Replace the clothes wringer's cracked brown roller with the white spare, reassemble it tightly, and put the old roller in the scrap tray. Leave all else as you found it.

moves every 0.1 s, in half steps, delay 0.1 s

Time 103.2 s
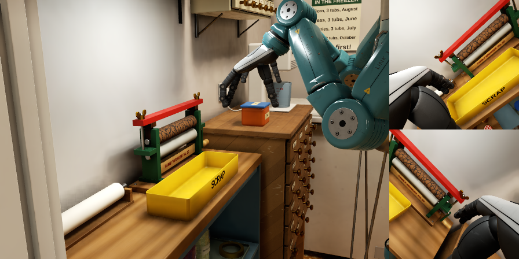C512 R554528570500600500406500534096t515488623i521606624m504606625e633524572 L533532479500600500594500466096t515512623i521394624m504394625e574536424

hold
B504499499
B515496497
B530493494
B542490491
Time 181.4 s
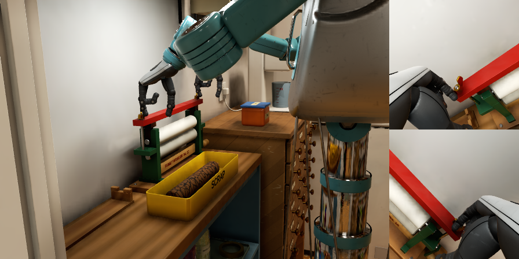C512 R509540583500600500405500532032t515514625i514577625m506544574e601506602 L472540498500600500598500478030t515485624i516423626m506457574e506498420

R454502536i501501500 L450502529i499498500
R482502554i501503500 L476500551i499496500
R510500557 L504498559i499496500
R537500543i500504500 L533500545i500496500
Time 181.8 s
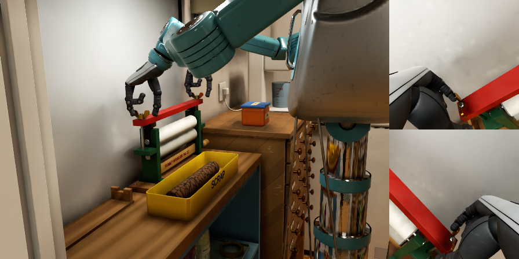C512 R502540590500600500405500531031t515514625i516576625m506544574e595505601 L464540504501600500598499479030t515485624i515423625m506457574e504497426

R552500519i499503500 L551500524
R553500490 L554500496i501500501e507506488
R542500466i499499500 L547500470
R517500449i499497499 L523502450i501504500
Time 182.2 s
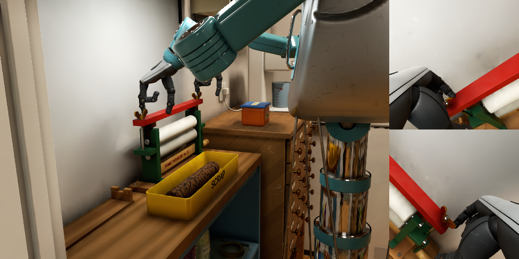C512 R512540592500600500405500531034t516514625i515583626m506544574e604503605 L474540508500600500598500479034t515485624i515416626m506457574e505499430

R492502443i499495499 L497502443i500506500
R465500456 L468502454i500506500
R446500475i501497500 L450502473i499503500
R445502507 L443500503
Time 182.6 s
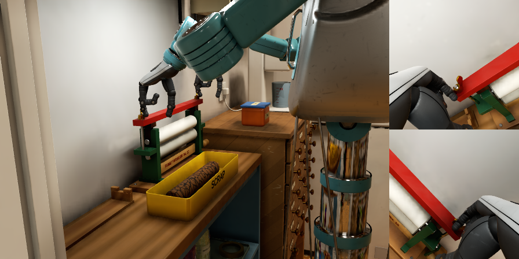C512 R509540583500600500405500532032t515514625i514577624m506544574e601506601 L472540498500600500598500478030t515485624i516424626m506457574e506498420

R455502533i501501501 L450500529i499498500
R481500548i501503501 L476500544i499497500
R504500547 L500500545i500496500
R519500533i500504501 L514500534i500496500
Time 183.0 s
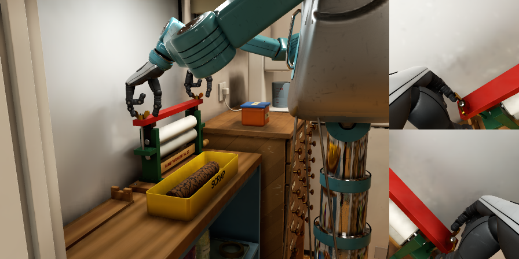C512 R502540589500600500405500531031t515514625i516577625m506544574e595505600 L464540504501600500598499479030t515485624i515423625m506457574e504497425

R520500520e523490518 L518500521i500497500e498500515
R519502511i499502500 L517502513
R518504505 L518502510i501500500
R522502500i499499499 L522502505i501501500
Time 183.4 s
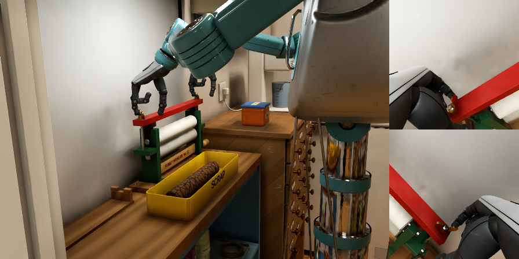C512 R506540593500600500405500531034t516514625i516582626m506544574e599503604 L468541508500600500598500479033t515485624i514418625m506457574e504498430

R526502496i499497499 L528502499i502503500
R529502493i499493500 L531502497i502506500
R532502491i499489500 L536502496i502510500
R535502492i500485500 L537500495i502515500
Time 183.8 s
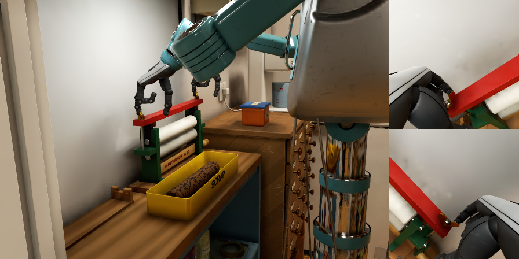C512 R510541592500600500405499531039t516514625i515592625m506544574e603503605 L471541507500600500598500479038t515485624i514408625m506457574e505499429

R535502492i500480500 L536500494i502520500
R528502492i500474500 L530500495i502526500
Ri501470500 Li502531500
Ri501466499 Li502534499
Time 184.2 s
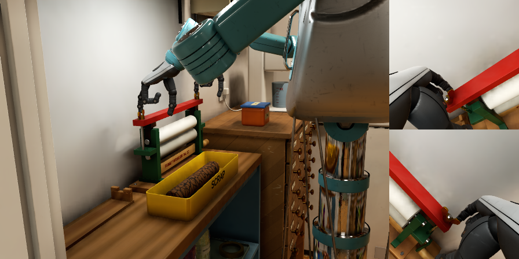C512 R512541592499600500405499531042t516514625i514597624m506544574e606503606 L474541507500600500598500479041t515485624i515403624m506457574e506500428

Ri502463498 Li502537498
Ri503460497 Li502540497
Ri503458495 Li502542495
Ri503456494 Li503544494
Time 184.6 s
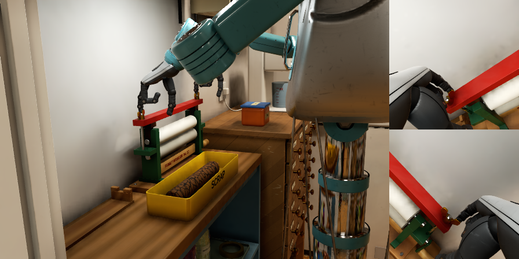C512 R512541592499600500405499531041t516514625i515595625m506544574e606503606 L473541507499600500598501479039t515485624i515406625m506457574e506500428

Ri504454493 Li504546493
Ri504453492 L530502495499502498500i504546492
L533502496
hold
